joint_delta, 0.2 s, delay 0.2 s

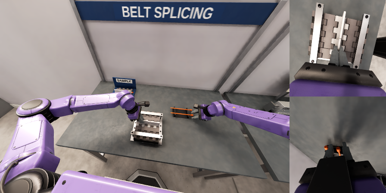R joints 116 55 36 99 96 37 -73, 559 -288 883, 32 26 -91, -94 -1 -34, 30. L joints 85 51 84 118 72 73 -45, 430 77 938, 0 -39 -92, -100 -1 0, 5. Torso joints 779. Base. Camera 129 12 1495, 67 10 -73, 15 -99 0

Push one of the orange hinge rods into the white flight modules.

R493497502496501495501500 L496500497499497495501495 B500500500
